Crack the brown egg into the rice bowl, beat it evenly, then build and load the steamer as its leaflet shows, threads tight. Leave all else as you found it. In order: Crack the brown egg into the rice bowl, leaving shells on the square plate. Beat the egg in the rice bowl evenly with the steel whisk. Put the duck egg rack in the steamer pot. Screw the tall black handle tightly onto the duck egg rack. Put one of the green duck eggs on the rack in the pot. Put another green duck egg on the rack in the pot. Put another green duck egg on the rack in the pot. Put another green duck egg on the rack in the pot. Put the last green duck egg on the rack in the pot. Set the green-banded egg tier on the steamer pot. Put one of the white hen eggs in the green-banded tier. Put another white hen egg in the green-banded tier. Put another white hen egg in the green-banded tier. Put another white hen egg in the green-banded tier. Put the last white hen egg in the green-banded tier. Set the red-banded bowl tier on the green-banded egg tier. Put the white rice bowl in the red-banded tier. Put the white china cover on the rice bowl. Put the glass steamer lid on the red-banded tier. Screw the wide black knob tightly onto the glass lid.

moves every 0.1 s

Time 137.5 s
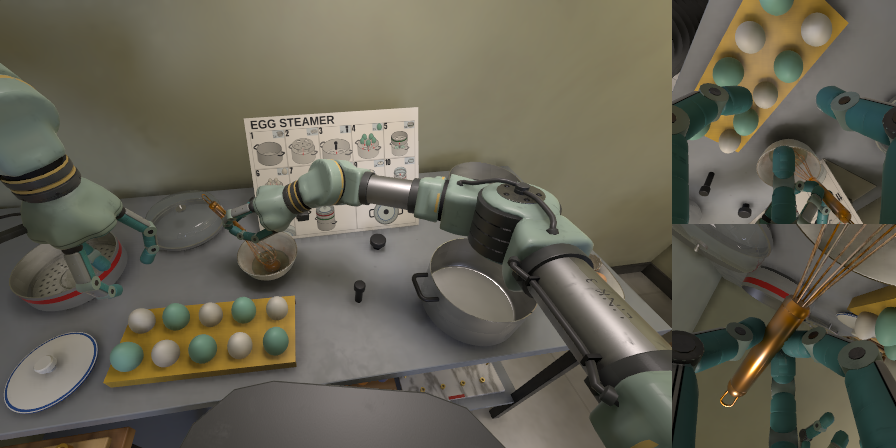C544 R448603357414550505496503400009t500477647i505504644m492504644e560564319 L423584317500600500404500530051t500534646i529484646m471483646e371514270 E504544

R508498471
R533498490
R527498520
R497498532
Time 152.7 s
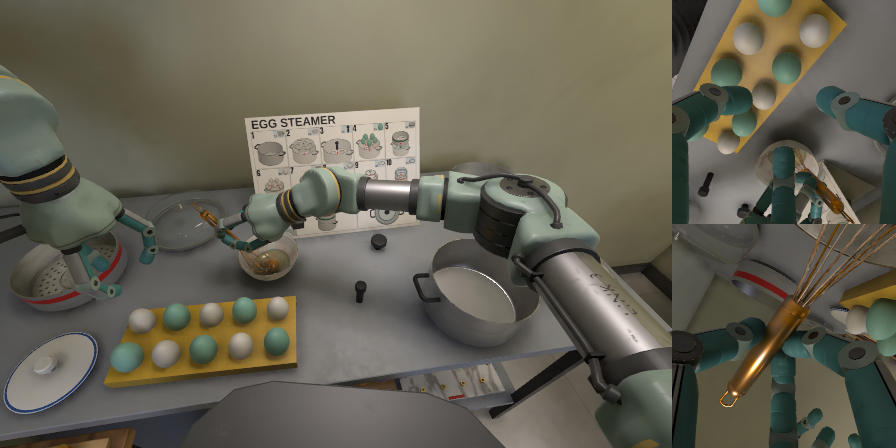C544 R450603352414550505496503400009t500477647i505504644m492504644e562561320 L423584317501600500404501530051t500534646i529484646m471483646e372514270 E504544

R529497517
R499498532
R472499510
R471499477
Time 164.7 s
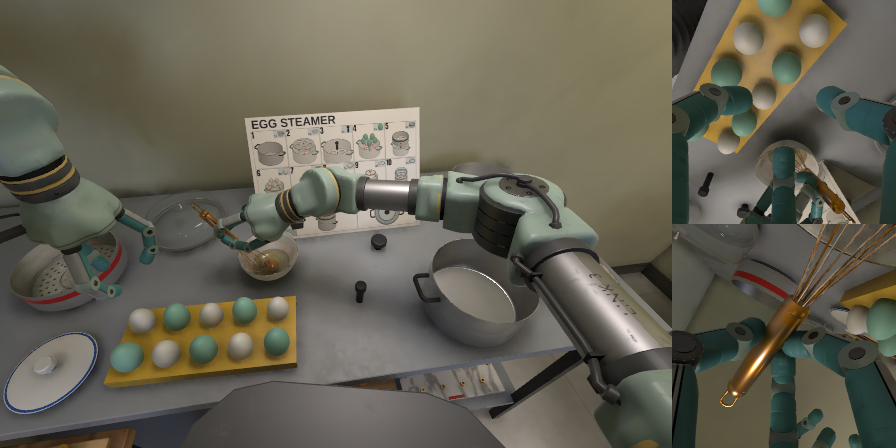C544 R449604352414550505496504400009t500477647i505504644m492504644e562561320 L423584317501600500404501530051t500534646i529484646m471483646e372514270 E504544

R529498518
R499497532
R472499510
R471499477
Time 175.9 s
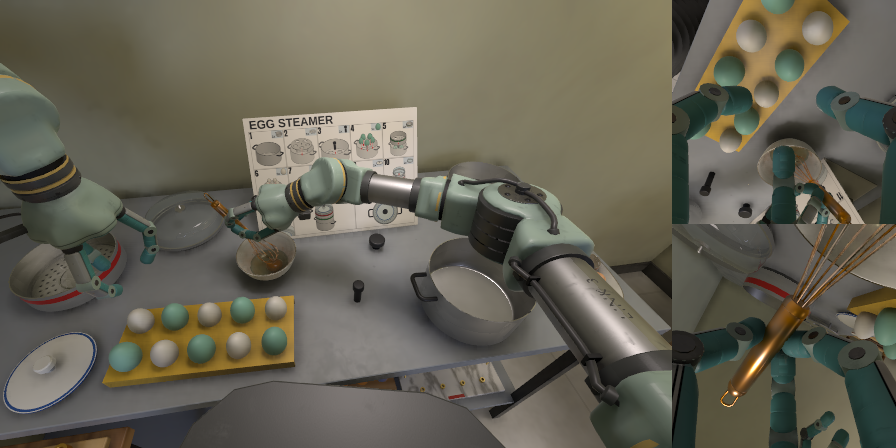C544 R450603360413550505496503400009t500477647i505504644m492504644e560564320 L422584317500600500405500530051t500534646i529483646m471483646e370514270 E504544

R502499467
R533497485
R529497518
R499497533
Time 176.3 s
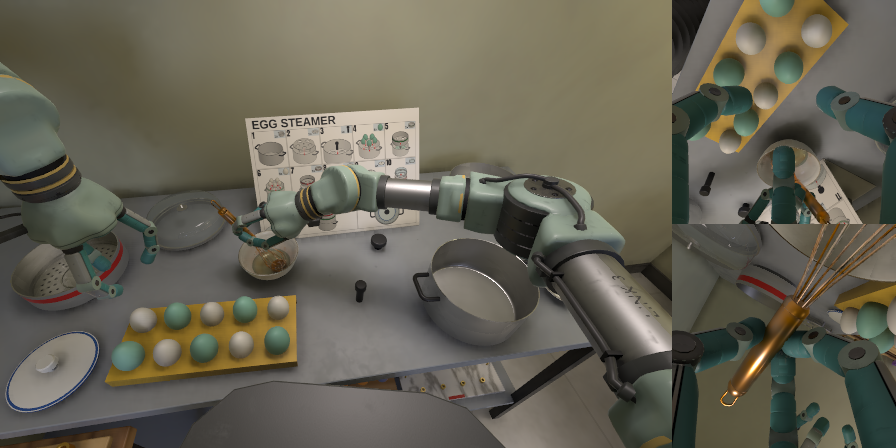C544 R456603355414550506495504400009t500477647i505504644m492504644e569561320 L423584317500600500404500530051t500534646i529484646m471483646e371514271 E504544

R472499510
R471500477
R503499467
R533497485
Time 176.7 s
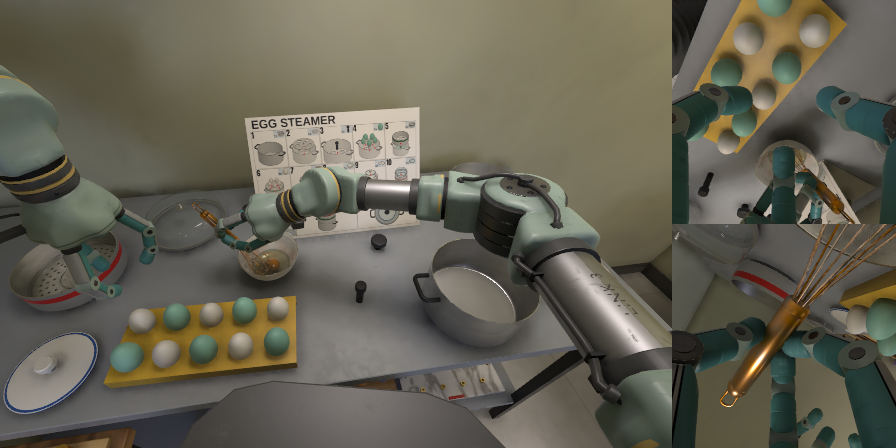C544 R450603352414550505496504400009t500477647i505504644m492504644e562561320 L423584317501600500404501530051t500534646i529484646m471483646e372514270 E504544

R529497517
R499498532
R473499510
R471500477
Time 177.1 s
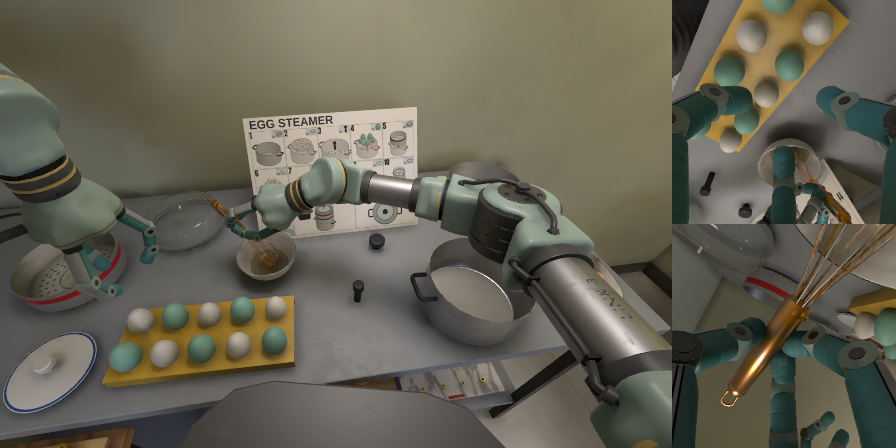C544 R449603359414550505496503400009t500477647i505504644m492504644e560564319 L422584317500600500405500530051t500534646i529484646m471483646e370514270 E504544

R502499467
R533497485
R529497518
R500497533
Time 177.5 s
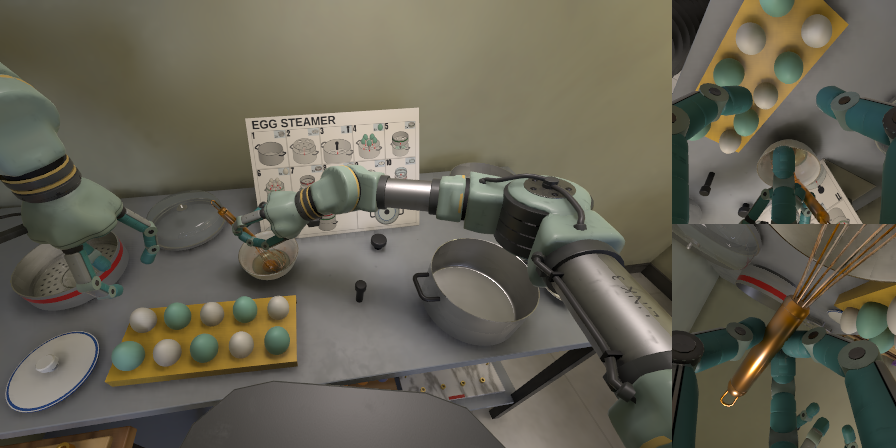C544 R455603357414550506495504400009t500477647i505504644m492504644e568562320 L423584317500600500404500530051t500534646i529484646m471483646e371514271 E504544

R475499512
R473500481
R492499474
R510497489
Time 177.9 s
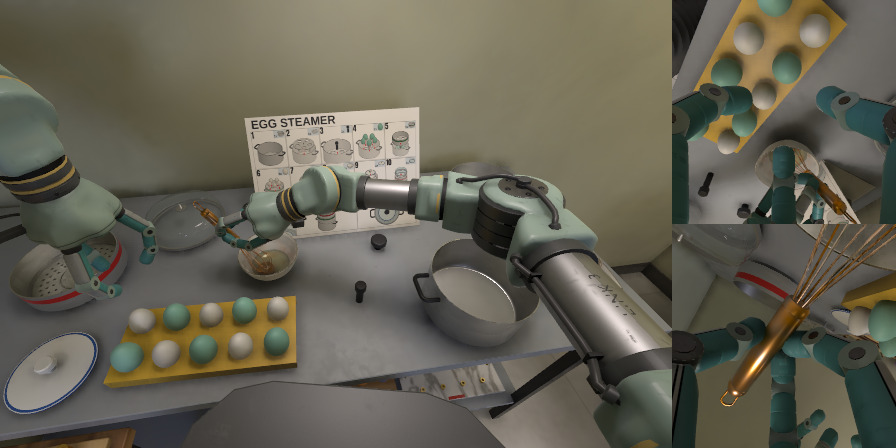C544 R448603354414550505496503400009t500477647i505504644m492504644e562562320 L423584317501600500404501530051t500534646i529484646m471483646e372514270 E504544

R517497504
hold
hold
hold
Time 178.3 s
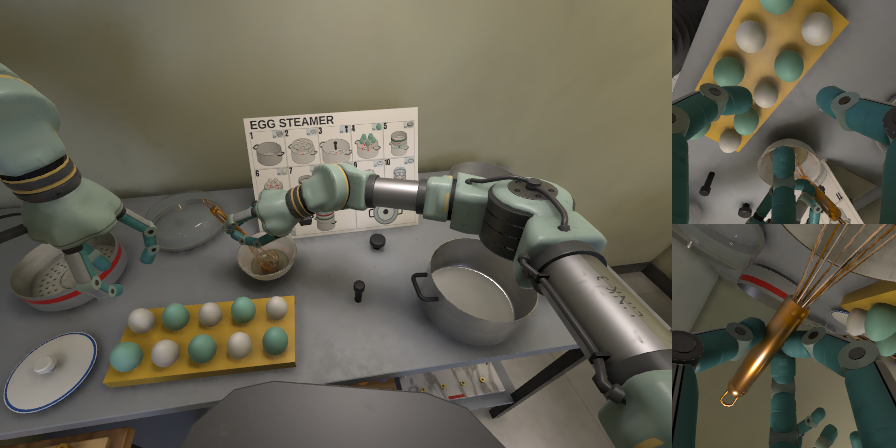C544 R451603356414550505496503400009t500477647i505504644m492504644e563562320 L423584317500600500405500530051t500534646i529484646m471483646e370514270 E504544

R499498498
hold
hold
hold
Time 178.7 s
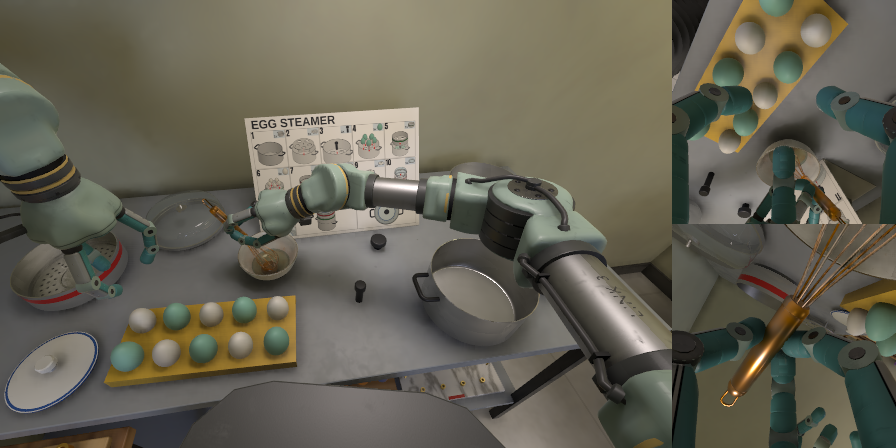C544 R451603356414550505496504400009t500477647i505504644m492504644e564562320 L423584317500600500404500530051t500534646i529484646m471483646e371514270 E504544

hold
hold
hold
hold
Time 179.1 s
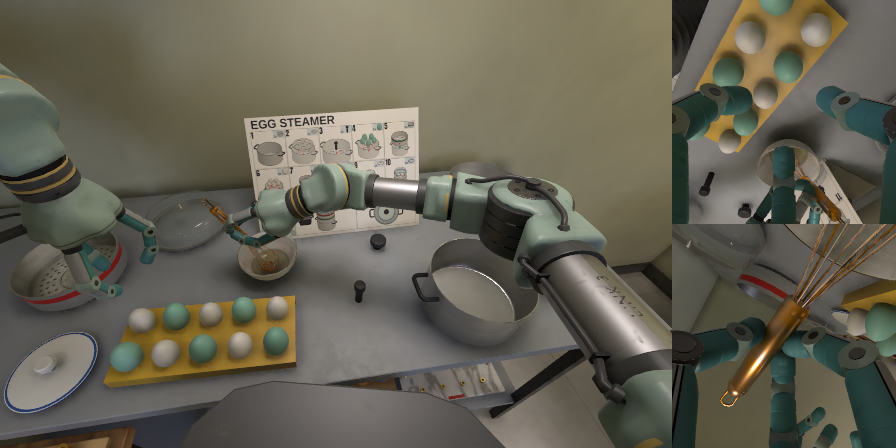C544 R451603356414550505496503400009t500477647i505504644m492504644e564562320 L423584317500600500404500530051t500534646i529484646m471483646e371514270 E504544

hold
hold
R500498509
R497498514
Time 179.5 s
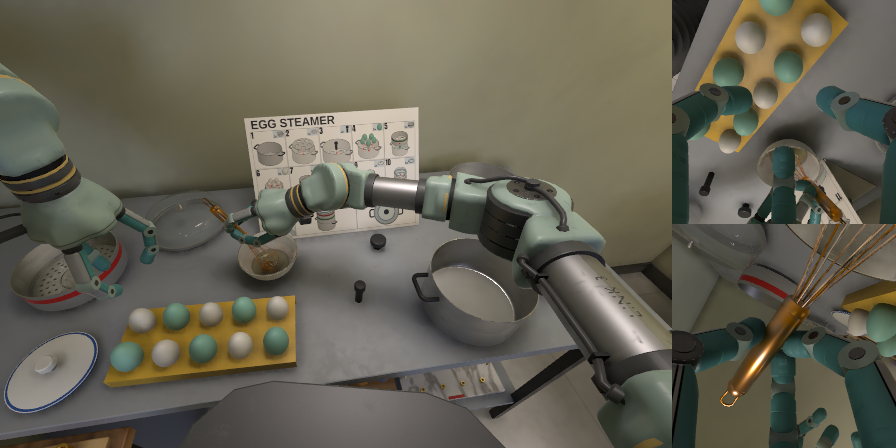C544 R451603356414550505496504400009t500477647i505504644m492504644e563563320 L423584317500600500404500530051t500534646i529484646m471483646e371514270 E504544

R489499498
R486499475
R508498472
R533497490
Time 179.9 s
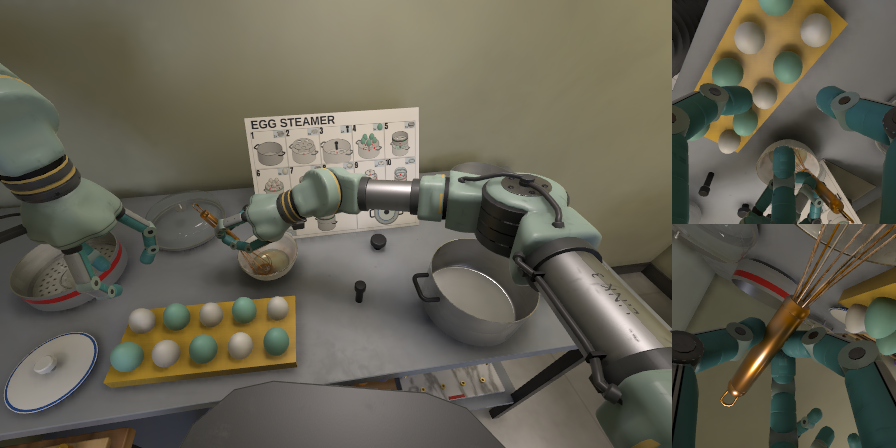C544 R450603352414550505496504400009t500477647i505504644m492504644e562561320 L423584317500600500404500530051t500534646i529484646m471483646e371514270 E504544

R526498519
R497498532
R472499509
R472499477
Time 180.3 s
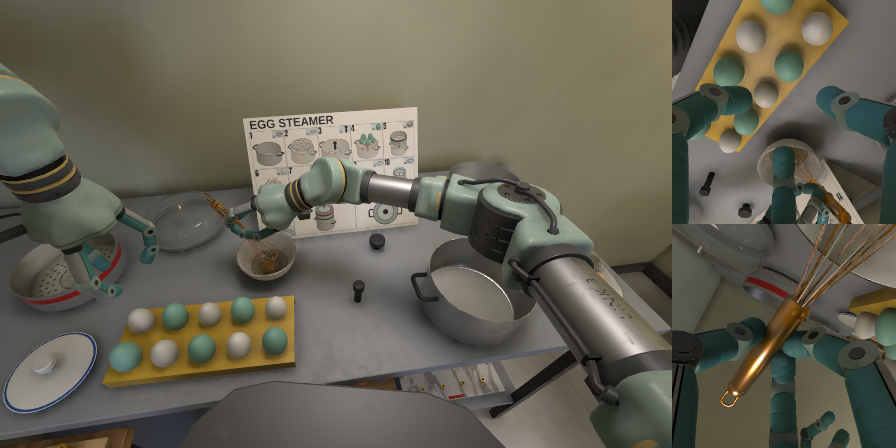C544 R449603359414550505496503400009t500477647i505504644m492504644e560564319 L422584317500600500404500530051t500534646i529484646m471483646e370514270 E504544

R504499467
R534497485
R529498518
R498498533
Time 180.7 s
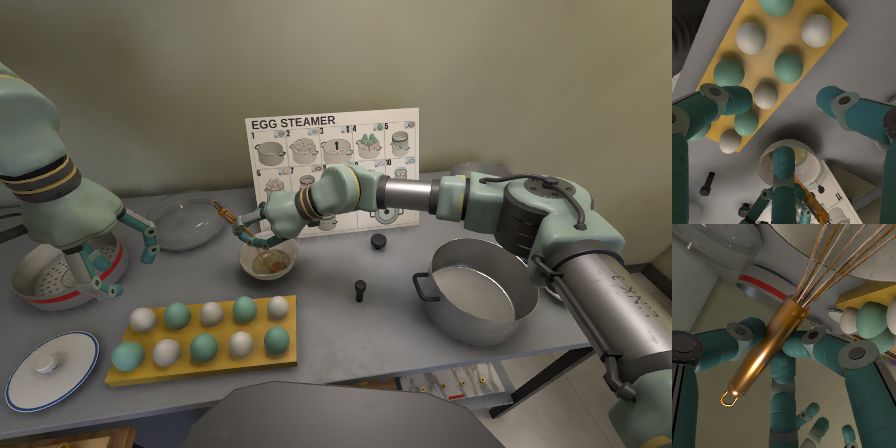C544 R455603357414550506495504400009t500477647i505504644m492504644e568562320 L423584317500600500404500530051t500534646i529483646m471483646e371514271 E504544

R472499510
R471499477
R503499467
R533497485
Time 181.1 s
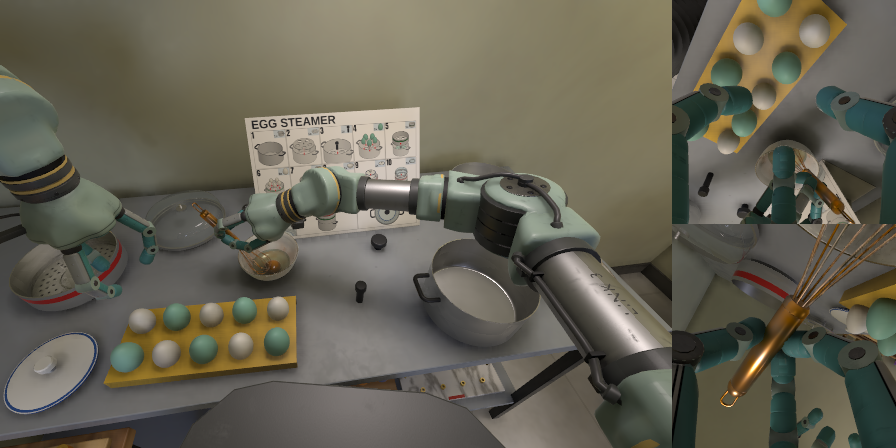C544 R448603353414550505496503400009t500477647i505504644m492504644e562561320 L423584317501600500404501530051t500534646i529484646m471483646e371514270 E504544

R529498518
R499498532
R472499510
R471499477
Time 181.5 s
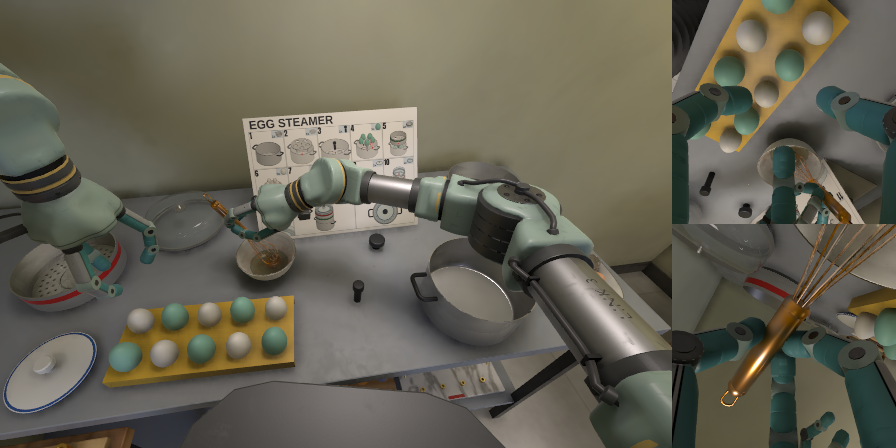C544 R448603359413550505496503400009t500477647i505504644m492504644e560564319 L422584317500600500405500530051t500534646i529484646m471483646e370514270 E504544

R502499467
R533497485
R529497518
R499497533
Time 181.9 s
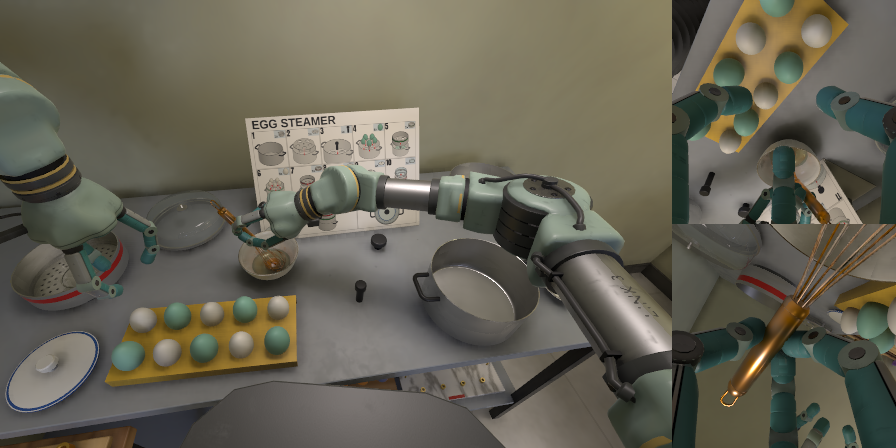C544 R455603357414550506495504400009t500477647i505504644m492504644e568562320 L423584317500600500404500530051t500534646i529484646m471483646e371514271 E504544

R473499510
R471500476
R503499467
R533497485
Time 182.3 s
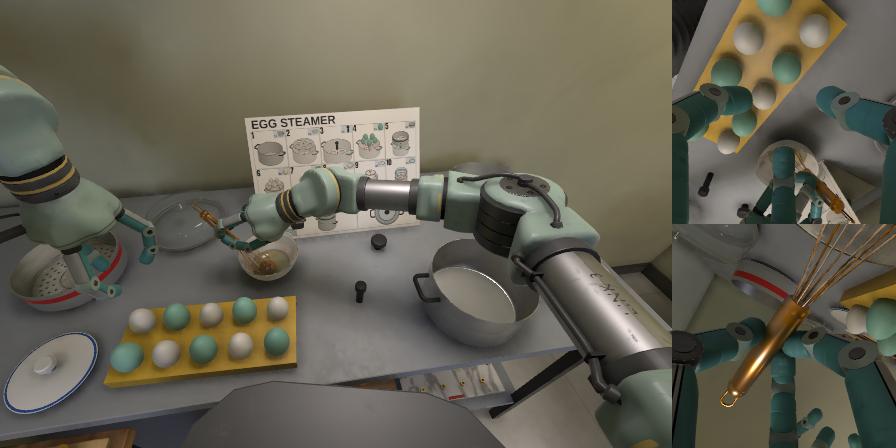C544 R450603352414550505496504400009t500477647i505504644m492504644e562561320 L423584317501600500404501530051t500534646i529484646m471483646e372514270 E504544

R529497518
R499498532
R472499510
R471500477
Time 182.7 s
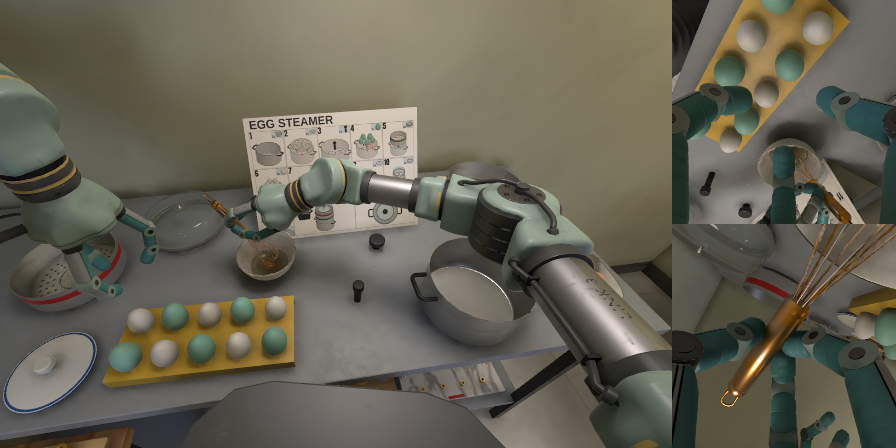C544 R448603359413550505496503400009t500477647i505504644m492504644e560564319 L422584317500600500405500530051t500534646i529484646m471483646e370514270 E504544

R502499467
R533497485
R529497518
R499498533
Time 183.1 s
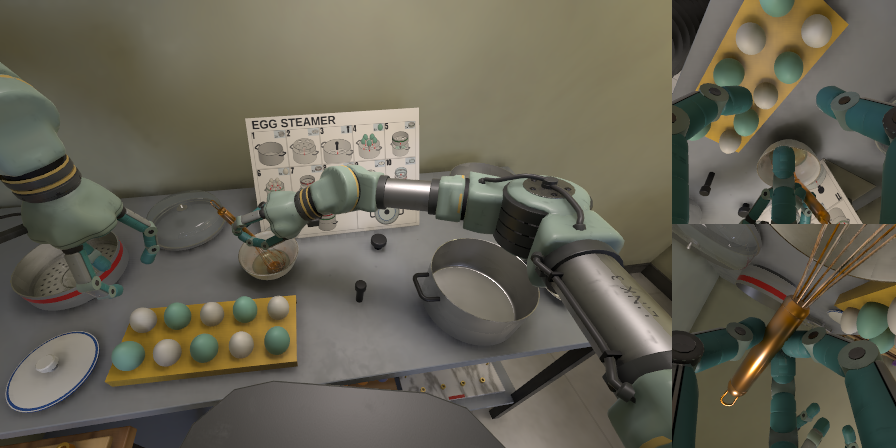C544 R455603355414550506495504400009t500477647i505504644m492504644e569562320 L423584317500600500404500530051t500534646i529484646m471483646e371514271 E504544

R472499510
R471500477
R503499467
R534497485
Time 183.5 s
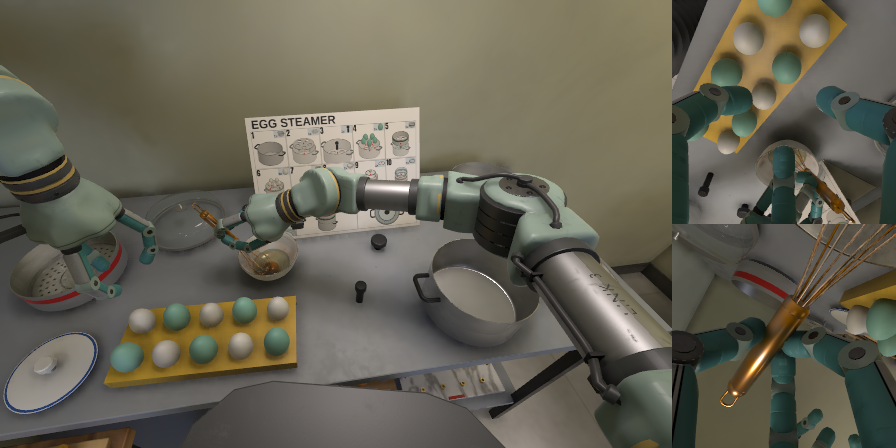C544 R450604352414550505496504400009t500477647i505504644m492504644e562561320 L423584317501600500404501530051t500534646i529484646m471483646e372514270 E504544

R529497517
R499497533
R475499512
R473500481
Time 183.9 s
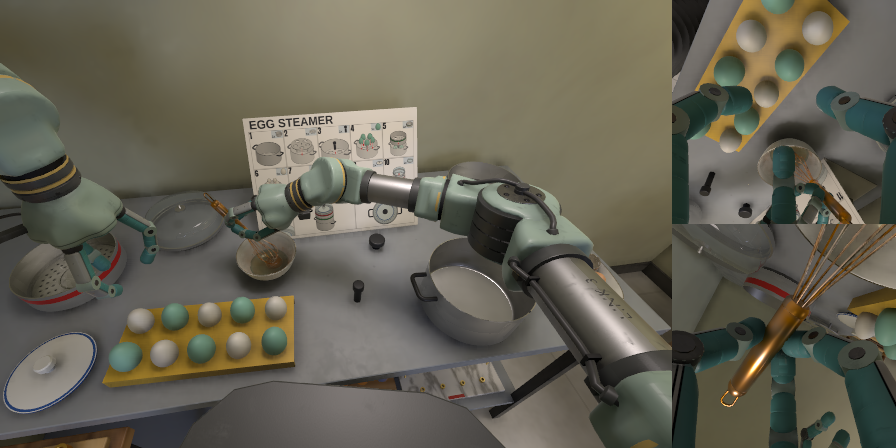C544 R449603359413550505496503400009t500477647i505504644m492504644e560564319 L422584317500600500405500530051t500534646i529484646m471483646e370514270 E504544

R492499474
R510497489
R517497504
R511498504
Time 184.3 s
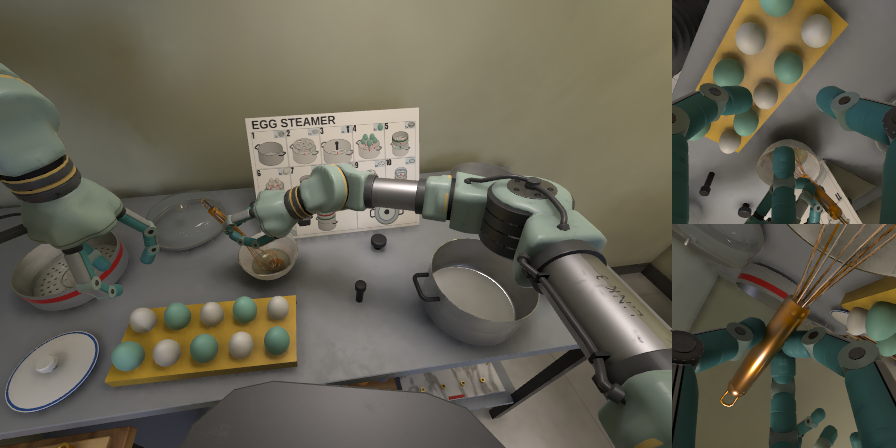C544 R451603356414550506496504400009t500477647i505504644m492504644e564562320 L423584317500600500404500530051t500534646i529484646m471483646e371514271 E504544

R504499501
hold
hold
hold
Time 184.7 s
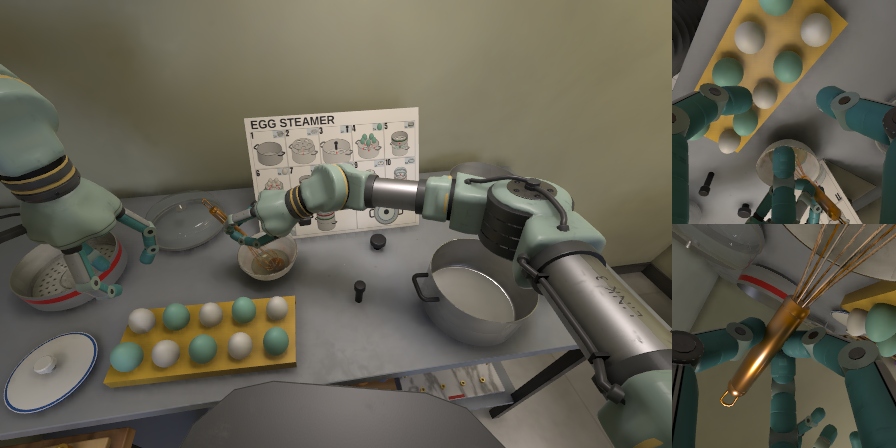C544 R451603356414550505496503400009t500477647i505504644m492504644e564562320 L423584317500600500404500530051t500534646i529484646m471483646e371514270 E504544

hold
R500498509
R497498515
R488499498
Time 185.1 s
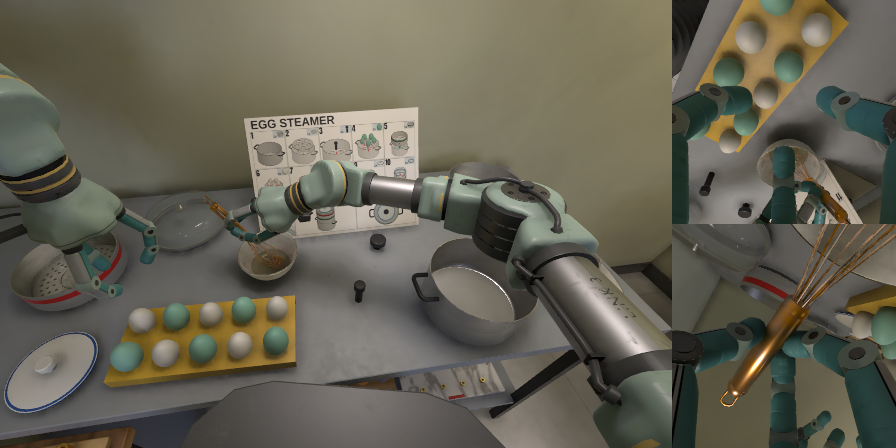C544 R450603358414550505496504400009t500477647i505504644m492504644e562563320 L423584317500600500404500530051t500534646i529484646m471483646e371514270 E504544

R486499475
R508498471
R533497490
R527498520
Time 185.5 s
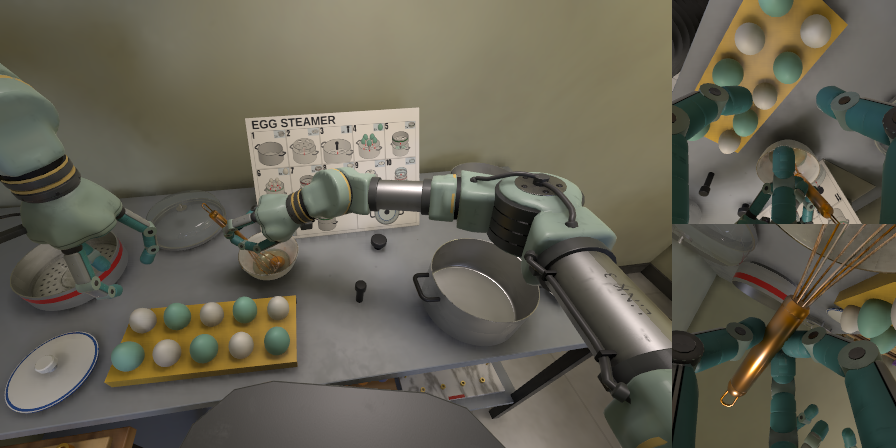C544 R454603353414550506496504400009t500477647i505504644m492504644e566561320 L423584317501600500404501530051t500534646i529484646m471483646e371514271 E504544

R497498533
R472499509
R472499476
R503499467
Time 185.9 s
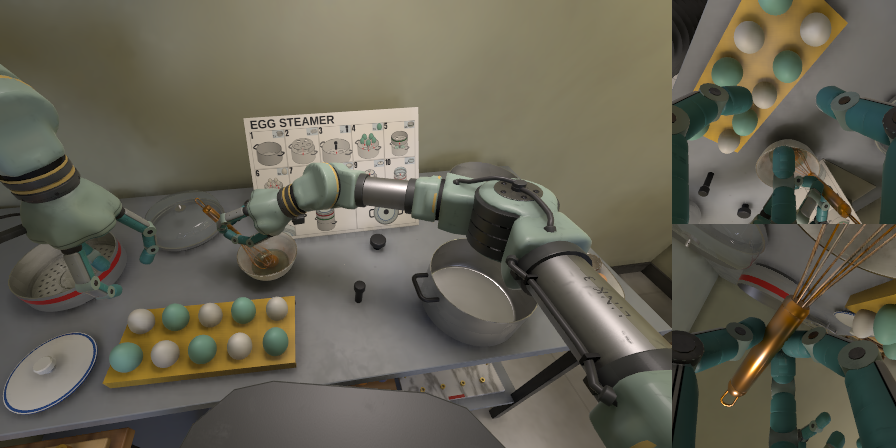C544 R447604354414550505496503400009t500477647i505504644m492504644e560563319 L422584317500600500404501530051t500534646i529484646m471483646e371514270 E504544

R534497485
R528498518
R499498533
R472499510
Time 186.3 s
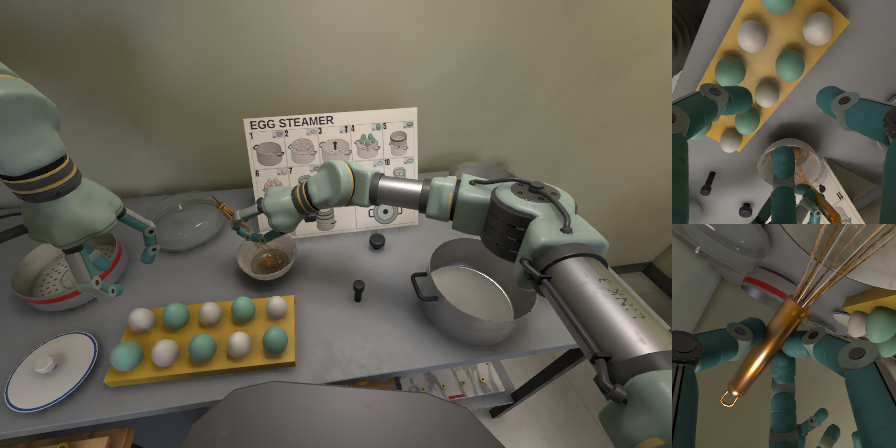C544 R453603359414550506496504400009t500477647i505504644m492504644e564564320 L423583317500600500404500530051t500534646i529483646m471483646e370514271 E504544

R471499477
R503499467
R533497485
R529498518i495484493m505487495
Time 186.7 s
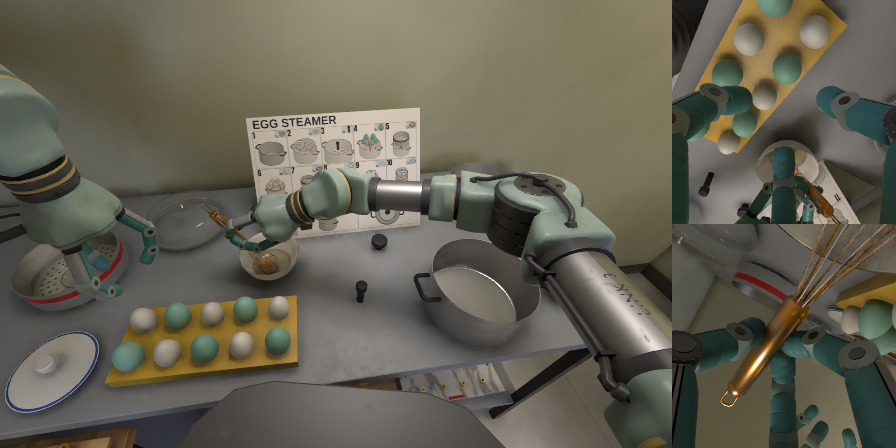C544 R454603353414550506496504400009t500477647i505504644m492504644e567561320 L423584317501600500404501530051t500534646i529484646m471483646e372514271 E504544

R499498532
R472499510
R471499477
R503498467
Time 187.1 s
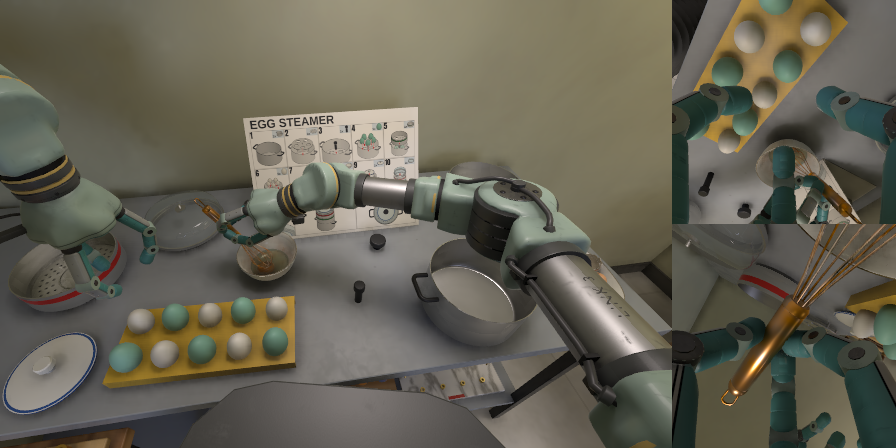C544 R447604357414550505496503400009t500477647i505504644m492504644e559563319 L422584317500600500404500530051t500534646i529484646m471483646e370514270 E504544

R534497485
R529497518
R499498533
R472499510
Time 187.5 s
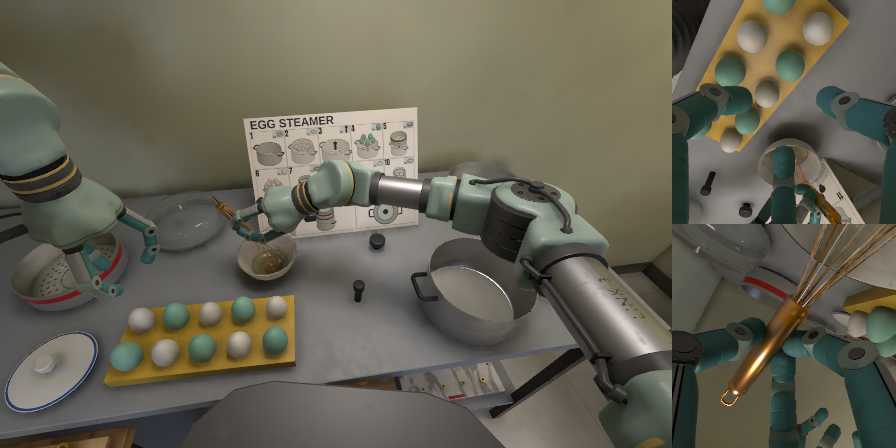C544 R451603360413550505496503400009t500477647i505504644m492504644e564563320 L422584317500600500405500530051t500534646i529483646m471483646e370514271 E504544

R471500477
R502499467
R533497485
R529497518
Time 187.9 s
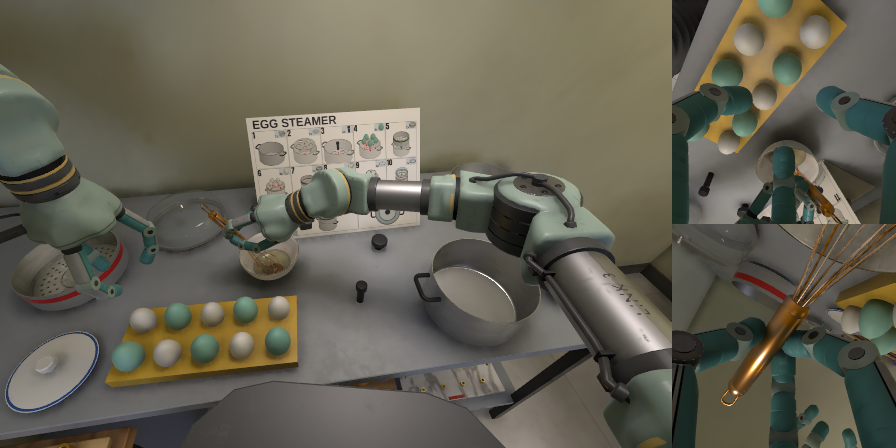C544 R452604352414551506496504400009t500477647i505504644m492504644e567561320 L423584317501600500404501530051t500534646i529484646m471483646e372514270 E504544

R499498532
R472500510
R471500477
R503499467
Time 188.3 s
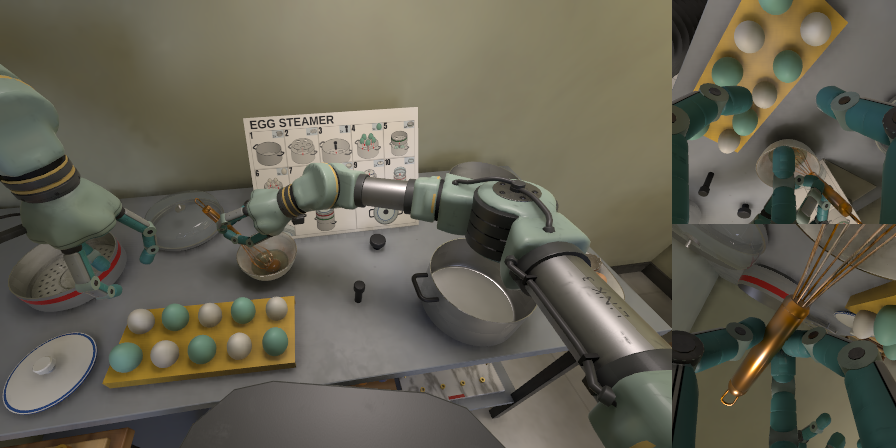C544 R447604354414550505496503400009t500477647i505504644m492504644e560563319 L422584317500600500404501530051t500534646i529484646m471483646e371514270 E504544

R533496485
R529497518
R499497533
R473500510
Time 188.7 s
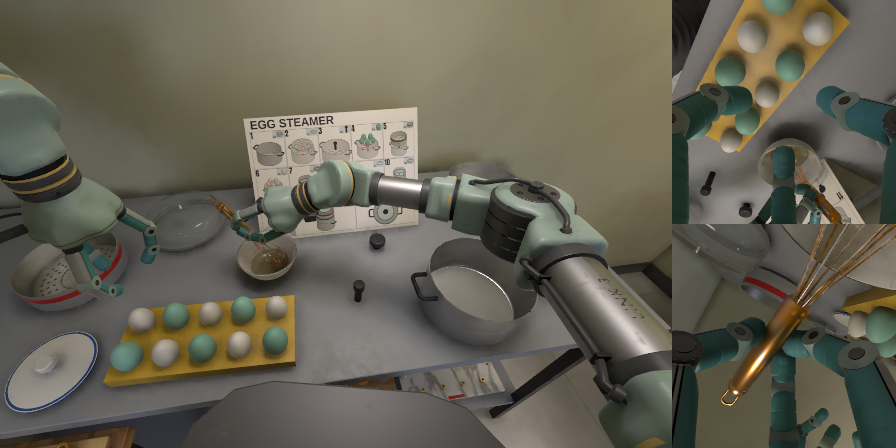C544 R451603360413550505496503400009t500477647i505504644m492504644e563564320 L422584317500600500405500530051t500534646i529483646m471483646e370514271 E504544

R471500477
R503499467
R533496484
R529497517
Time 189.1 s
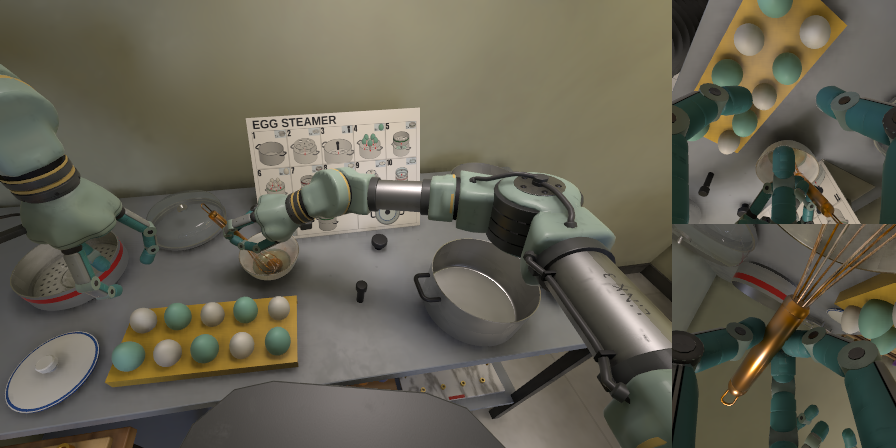C544 R454603353414550506496504400009t500477647i505504644m492504644e566561320 L423584317501600500404501530051t500534646i529484646m471483646e372514270 E504544

R499498532
R475500512
R474500481
R492499475
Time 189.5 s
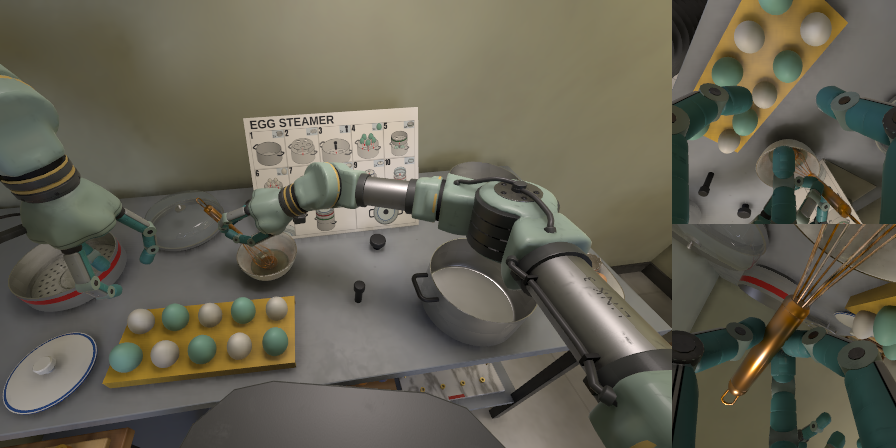C544 R447604355414550505496503400009t500477647i505504644m492504644e560563319 L422584317500600500404501530051t500534646i529484646m471483646e371514270 E504544

R510497490
R517497504
hold
hold
